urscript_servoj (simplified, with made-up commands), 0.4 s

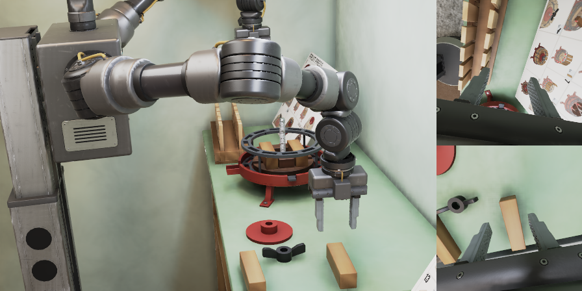R joints 107 47 -124 93 -66 12 -128, 538 -401 96, 0 3 -100, 99 -11 0, 58. L joints 130 39 -133 88 -76 30 37, 551 401 272, 0 0 -100, 100 -8 0, 60. Torso joints 711. Base. Camera 141 -1444 676, 14 93 -34, 98 -17 -6
right: servoj([1.8656, 0.8148, -2.1666, 1.6234, -1.1577, 0.2018, -2.2424])
right: rq_move(120)
left: servoj([2.2706, 0.6820, -2.3164, 1.5445, -1.3226, 0.5300, 0.6501])
left: rq_move(115)
set_torso([0.711])
set_base([0.000, 0.000, 0.0000])

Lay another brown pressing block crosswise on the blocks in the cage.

right: servoj([1.8476, 0.8775, -2.2139, 1.5420, -1.1512, 0.1865, -2.3756])
left: servoj([2.2703, 0.6823, -2.3171, 1.5431, -1.3223, 0.5301, 0.6486])
set_base([0.000, 0.000, -0.0001])
